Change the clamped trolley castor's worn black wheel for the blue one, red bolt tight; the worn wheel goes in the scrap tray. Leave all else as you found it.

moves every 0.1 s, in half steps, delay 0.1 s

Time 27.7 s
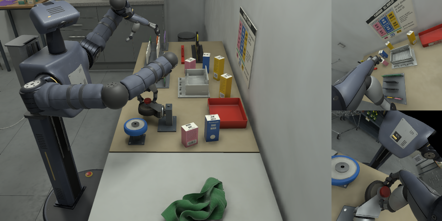C533 R477671533500600500407500537044t515517624i524576626m506576625r490540565l478540557e454626466 L471624602500600500410500457096t515536606i521371607m504370608r487369604l469375583e435602666

R500498500500606500500r500500501
R500498500501606498500e449472416
R498500499503606500500
R498498499503602500500l501499501e447442447
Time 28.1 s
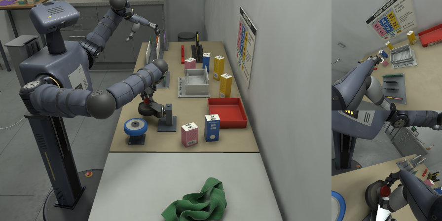C533 R477671533500600499462501592044t515517624i524576626m506576625r490540566l478540559e445622448 L471624602500600500409500457096t515536606i521371607m504370608r487369604l469375583e435602666

R499498502501592498500
R499498502501582498500e456410494
R499500502502572501500e461398521
R499498502500564500500
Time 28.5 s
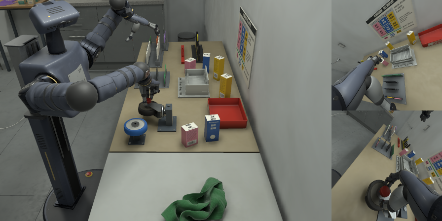C533 R477671533500600500531500595044t515517624i524576626m506576625r490540566l479539560e435607441 L471624602500600500410500457096t515536606i521371607m504370608r487369604l469375583e435602666

R500498500500560500500
R500500500500560500500
R500500500500560500500e481436558
R499500502500560500500e501478531
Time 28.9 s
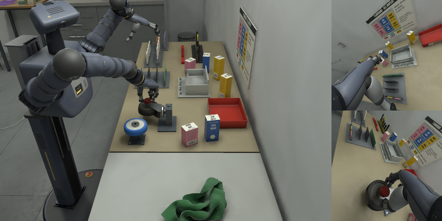C533 R477671533500600500571500570044t515517624i524576626m506576625r490540566l479539560e428585452 L471624602500600500410500457096t515536606i521371607m504370608r487369604l469375583e435602666

R500500500500562500500e517508513
R503500500502574501500
R500500500502592501500e528494562
R500498503500604500500e534494581
